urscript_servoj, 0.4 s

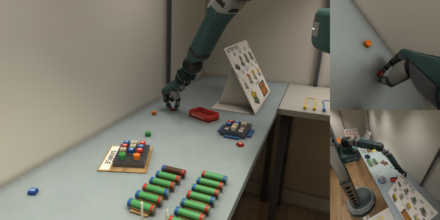R joints 31 90 55 -6 -25, 654 -353 15, -5 -27 -96, 98 -19 0, 5, tips 15 31 124, 16 60 125, 6 44 71. Torso joints 848. Base. Camera 163 833 426, 39 -87 -31, -91 -41 1
servoj([0.5359, 1.5787, 0.9668, -0.1029, -0.4402])
rq_move(241)
set_thumb([0.015, 0.031, 0.124])
set_index([0.016, 0.060, 0.125])
set_middle([0.006, 0.044, 0.071])
set_torso([0.848])
set_base([0.000, 0.000, 0.0000])

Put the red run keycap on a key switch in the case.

servoj([0.5347, 1.3640, 1.2758, -0.1808, -0.4522])
rq_move(255)
set_thumb([0.015, 0.035, 0.123])
set_index([0.016, 0.057, 0.125])
set_middle([0.006, 0.044, 0.070])
set_base([0.000, 0.000, 0.0001])
